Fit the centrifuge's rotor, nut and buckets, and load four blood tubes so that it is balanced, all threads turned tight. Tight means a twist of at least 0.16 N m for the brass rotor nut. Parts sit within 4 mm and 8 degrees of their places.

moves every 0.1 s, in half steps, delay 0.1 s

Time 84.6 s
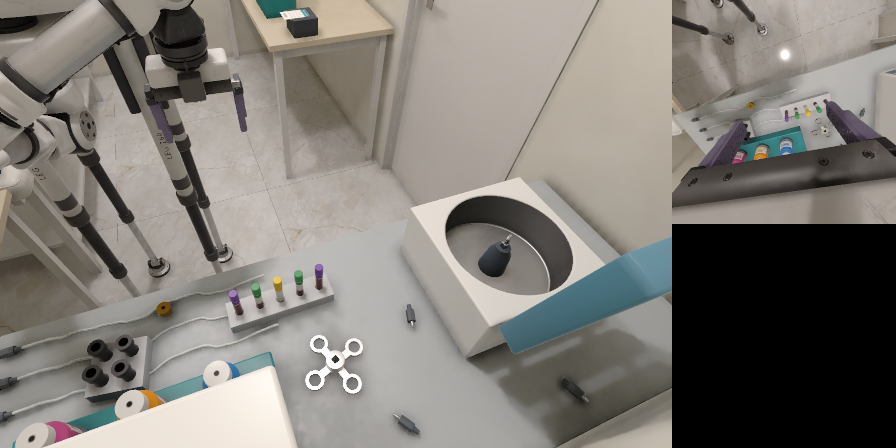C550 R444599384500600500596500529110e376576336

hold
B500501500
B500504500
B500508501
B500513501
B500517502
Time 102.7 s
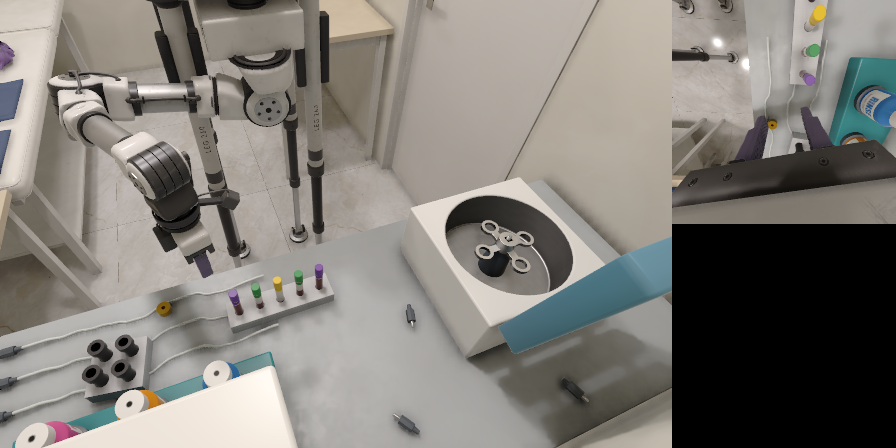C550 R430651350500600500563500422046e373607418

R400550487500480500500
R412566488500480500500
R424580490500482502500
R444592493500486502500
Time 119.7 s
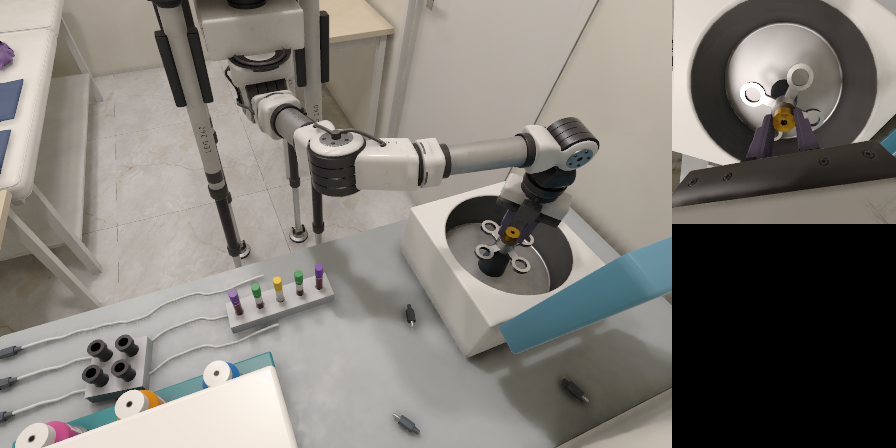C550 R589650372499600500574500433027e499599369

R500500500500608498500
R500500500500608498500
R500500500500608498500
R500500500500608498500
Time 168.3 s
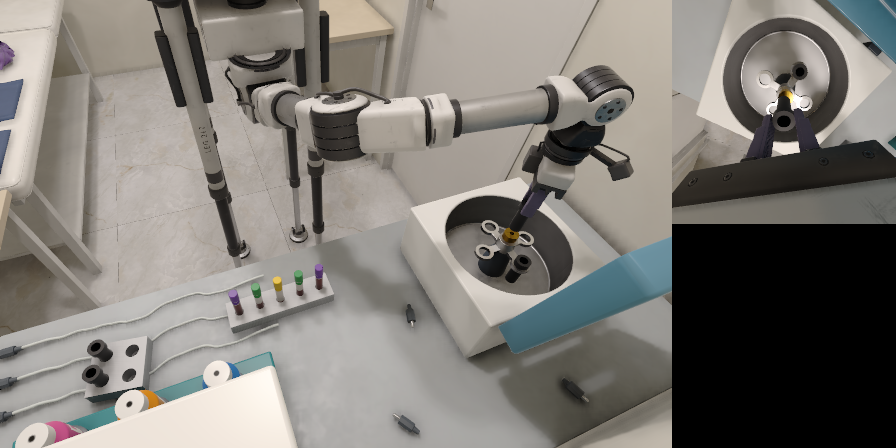C550 R592629373500600500460500408028e500587374

R550534515
R524544505
R508544500
R502526498
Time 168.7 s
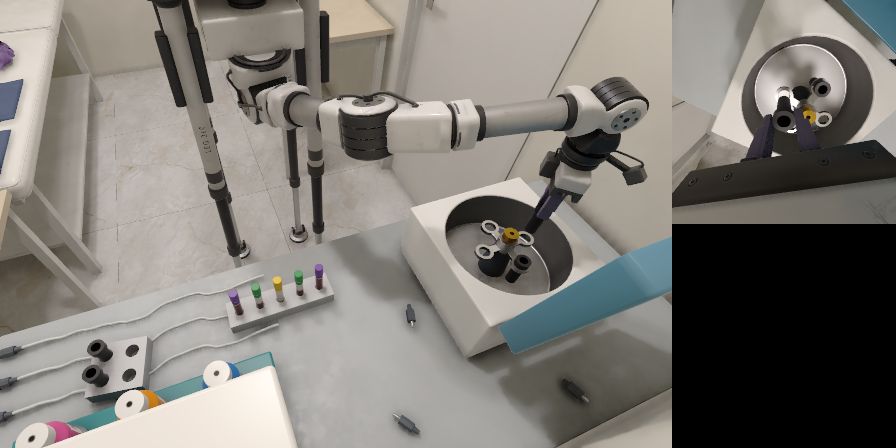C550 R601636376500600500460500408028e512591380

hold
R498500500
hold
hold
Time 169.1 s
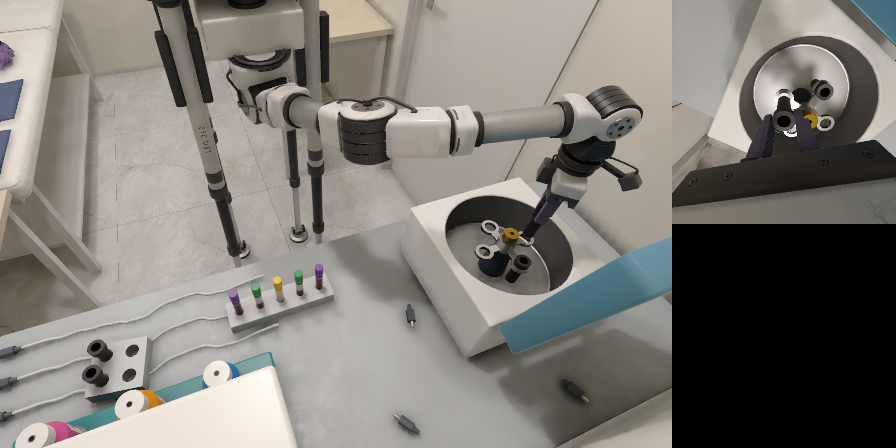C550 R601639376500600500460500408028e511592379

R500506500
R500512500
R500516498
R500514498
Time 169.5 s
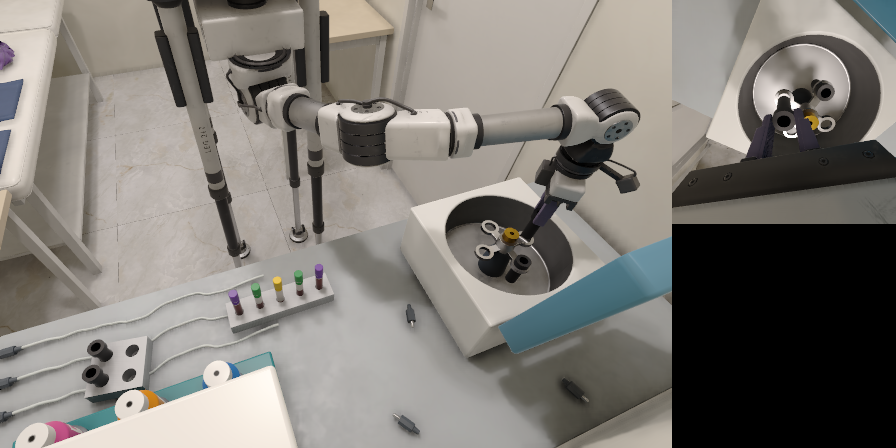C550 R601641376500600500460500408028e511593378

R500514500
R500512500
R500508500
hold
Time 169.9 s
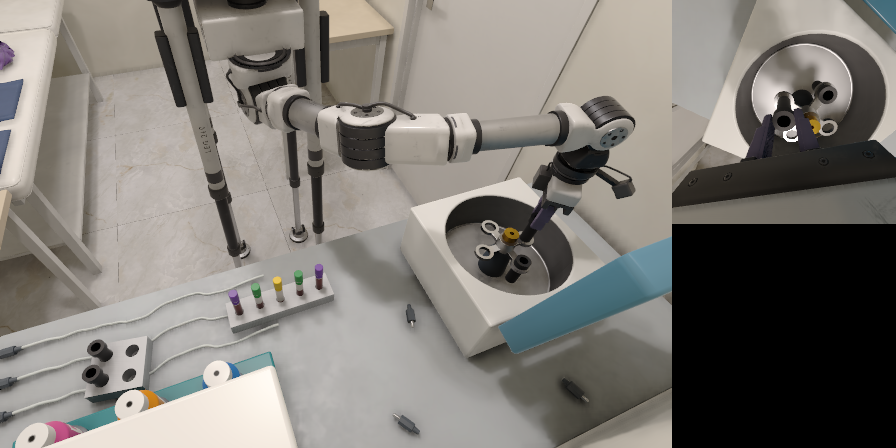C550 R601643376500600500460500408028e511594378

hold
hold
R500518500
R500536500
R500548500
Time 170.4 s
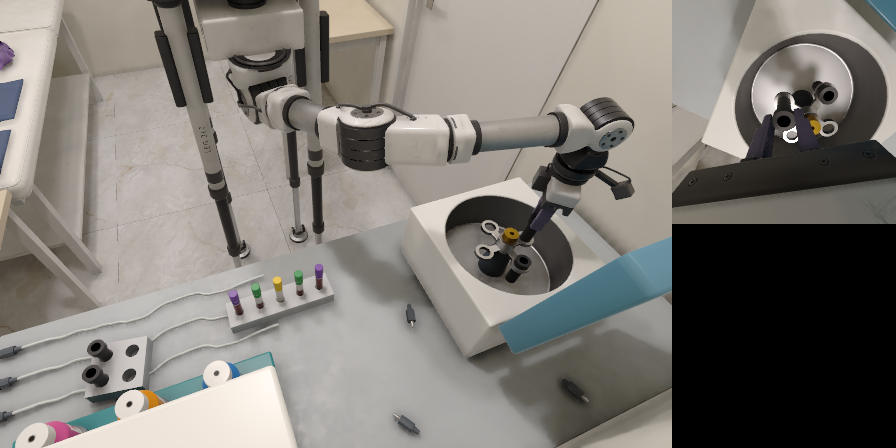C550 R601646376500600500460500408028e511596377

R502550500
R500542500
R500530500500500502510
R500514500500500500509
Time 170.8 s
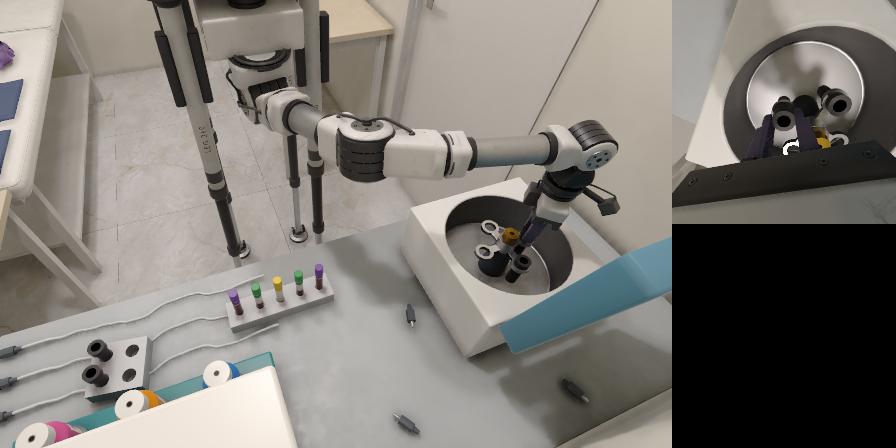C550 R601655376500600500460500408028e511599376

hold
R500498500500500500500
hold
hold
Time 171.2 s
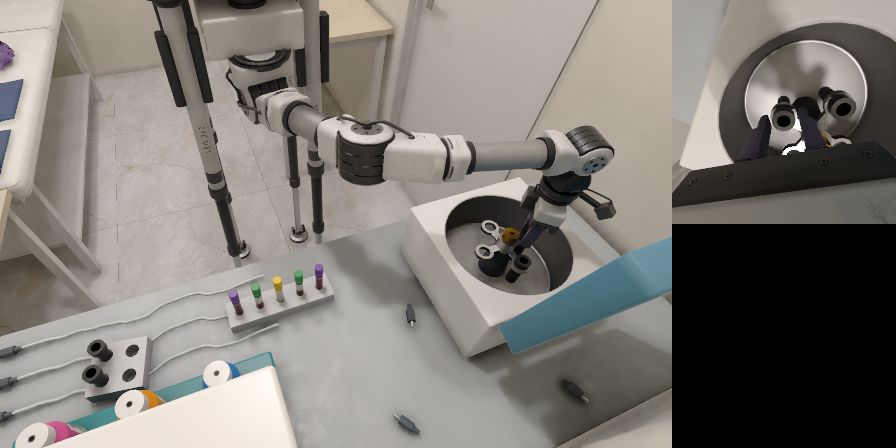C550 R601656376500600500460500408037e511600376

hold
hold
R500476500
R500454500500500500507
R496446500
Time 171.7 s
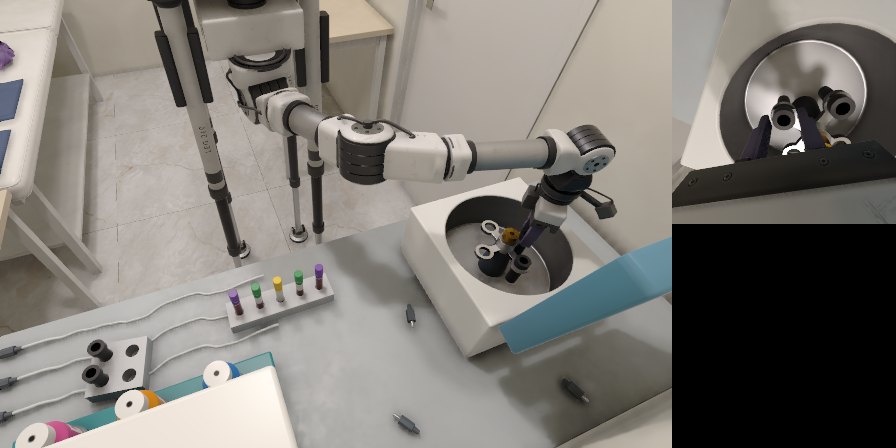C550 R601653376500600500460500408037e511598376

R486454496
R460472489
R432486482
R407496474
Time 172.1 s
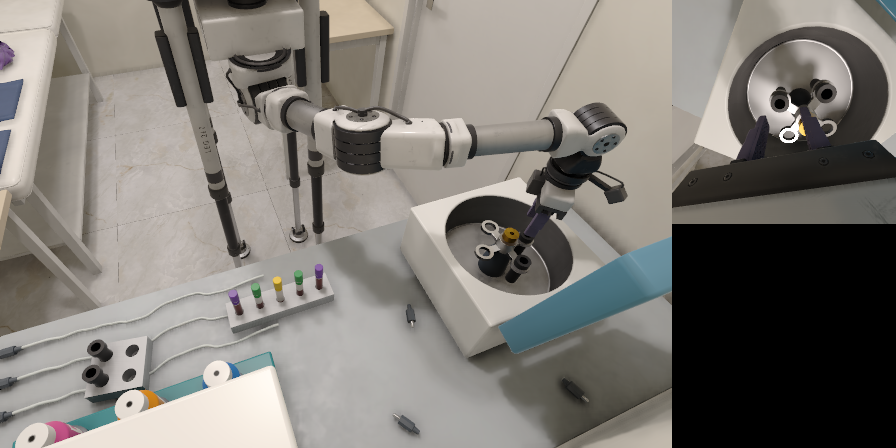C550 R597645375500600500460500408044e507594375

R395500473
R389500473500502500500
R389500471
R389500471
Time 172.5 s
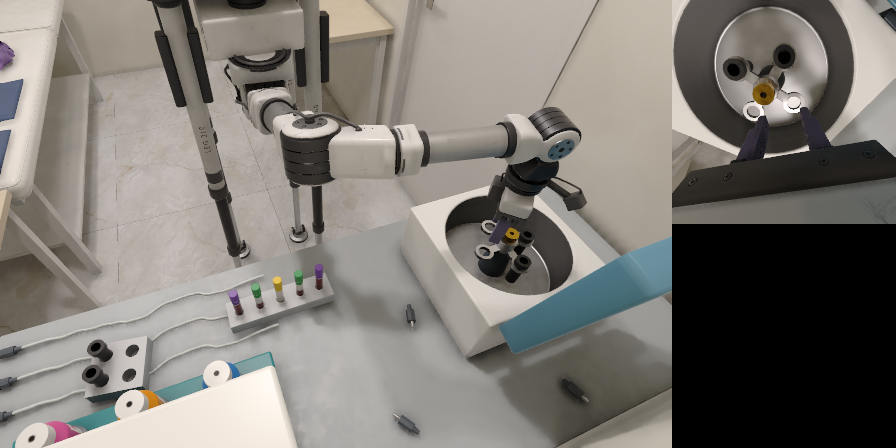C550 R573645369500600499459500409044e480591364

R389502471
R389502471502502502500
R389502471
R389500471
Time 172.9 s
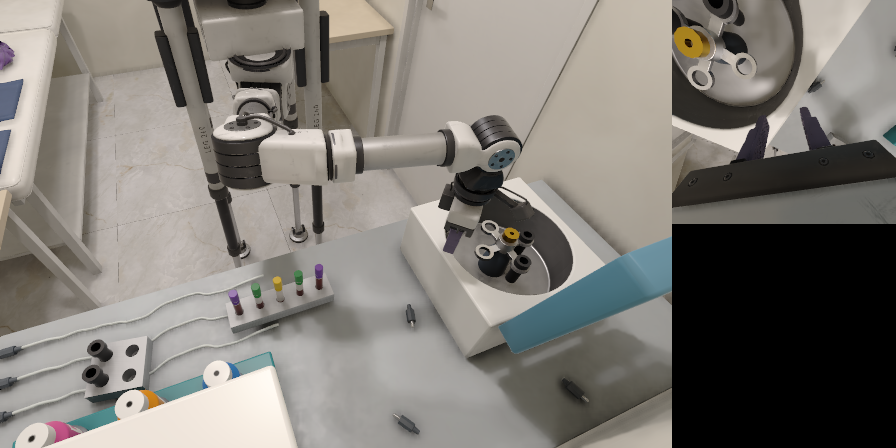C550 R550645362500600500458500409044e456590361

R389500473e394506509
R391500473e396510515
R391502471500502502500e399510521
R389500471
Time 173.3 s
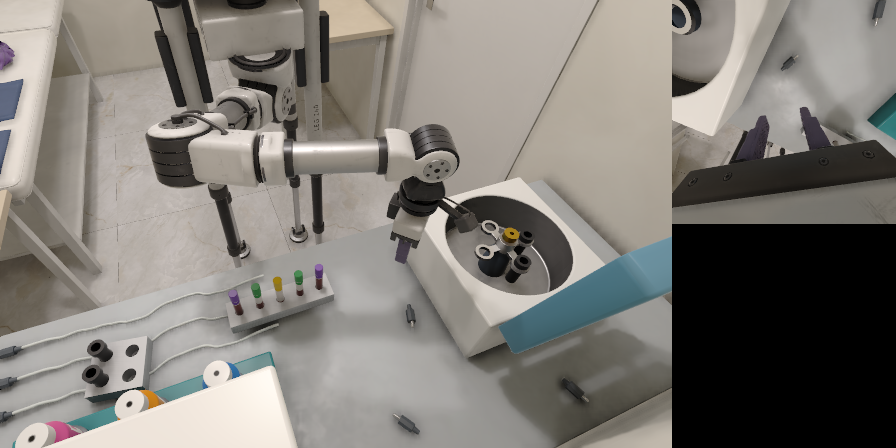C550 R526645356500600500458500409044e434592364

R389500471
R391500473
R391500473
R391500471500502502500
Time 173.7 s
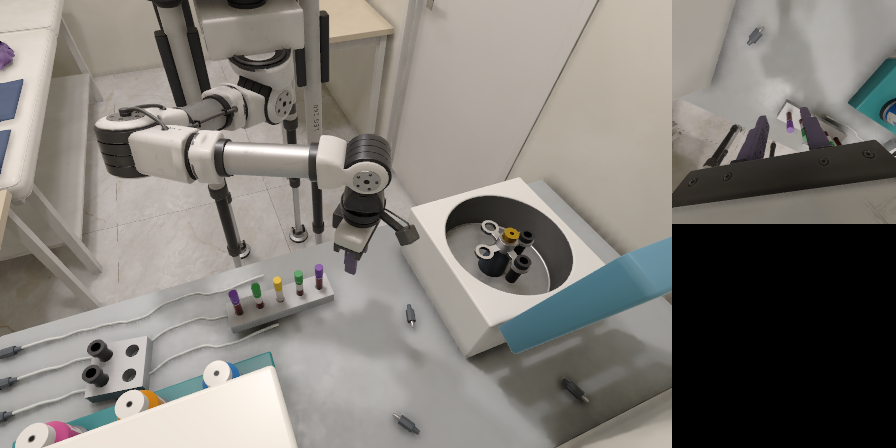C550 R503645350500600500457500410044e413594372

R389500471
R391500473500502500500
R391500473
R389500471
